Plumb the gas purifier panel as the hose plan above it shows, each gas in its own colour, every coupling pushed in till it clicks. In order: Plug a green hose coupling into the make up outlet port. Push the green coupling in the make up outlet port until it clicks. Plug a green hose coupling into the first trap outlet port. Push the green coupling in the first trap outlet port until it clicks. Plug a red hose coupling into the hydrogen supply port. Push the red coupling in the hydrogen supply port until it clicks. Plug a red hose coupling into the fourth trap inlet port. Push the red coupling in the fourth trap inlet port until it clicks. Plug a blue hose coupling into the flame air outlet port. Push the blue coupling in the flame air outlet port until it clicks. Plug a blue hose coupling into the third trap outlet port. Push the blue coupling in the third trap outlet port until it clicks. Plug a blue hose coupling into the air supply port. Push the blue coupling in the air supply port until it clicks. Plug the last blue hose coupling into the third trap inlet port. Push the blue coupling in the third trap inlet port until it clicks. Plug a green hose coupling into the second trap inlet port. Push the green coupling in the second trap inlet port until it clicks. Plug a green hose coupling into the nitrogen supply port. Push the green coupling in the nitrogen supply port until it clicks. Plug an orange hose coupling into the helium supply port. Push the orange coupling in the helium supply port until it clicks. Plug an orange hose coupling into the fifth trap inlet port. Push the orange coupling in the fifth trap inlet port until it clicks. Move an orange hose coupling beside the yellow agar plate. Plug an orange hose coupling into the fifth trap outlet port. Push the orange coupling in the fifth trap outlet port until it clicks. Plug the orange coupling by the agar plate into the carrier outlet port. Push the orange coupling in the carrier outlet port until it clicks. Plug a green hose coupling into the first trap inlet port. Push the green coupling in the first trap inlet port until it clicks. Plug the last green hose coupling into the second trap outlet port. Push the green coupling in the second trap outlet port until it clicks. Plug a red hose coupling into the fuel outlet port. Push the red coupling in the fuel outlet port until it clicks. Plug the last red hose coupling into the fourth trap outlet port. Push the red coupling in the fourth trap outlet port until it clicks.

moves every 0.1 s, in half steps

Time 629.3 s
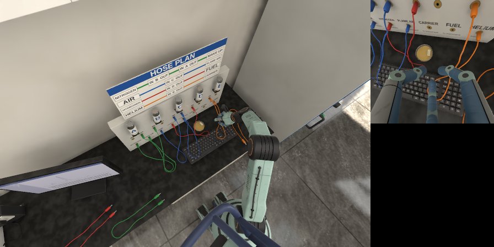C562 R561761396452582531587539532028t500478647i519511646m481511647e578658308

R514526464494466488500
R514526466494464488500
R516524468496464488500
R518524468496464488500
R518524468494464490500
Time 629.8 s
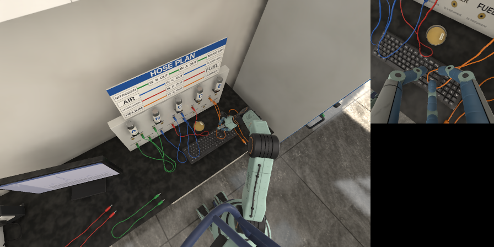C562 R565767387454588513577532556028t500478647i519511646m481511647e579660311

R520524470492466490500
R522524472494466490500
R522524474494464490500
R524522476492464490500
R526522478492464492500
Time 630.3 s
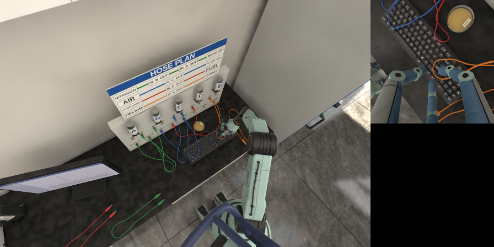C562 R572774378462592491554530578028t500478647i519511646m481511647e581665315

R526524480492464492500
R528522482492464492500
R530520484492464492500
R532520486490464492500
R534520488490464492500
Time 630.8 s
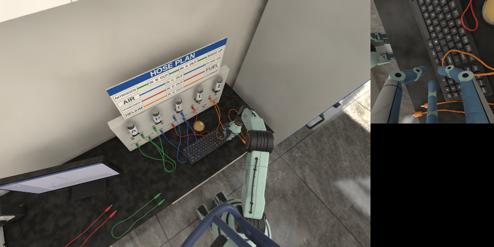C562 R581780373475593473527534590028t500478647i519511646m481511647e582671320

R534518492490466492500
R536516494490464492500
R538516494490464492500
R538516496488466490500
R540514500488466490500
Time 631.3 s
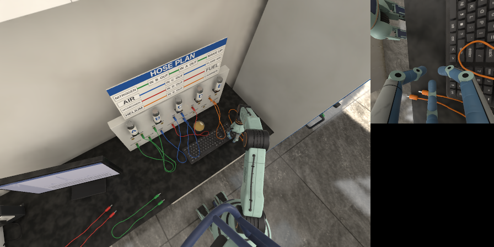C562 R590784371492591459502541591028t500478647i519511646m481511647e582680325

R542514502488466492500
R544512502486466490500
R544510504484466490500
R544508506484466490500
R546508506484468490500
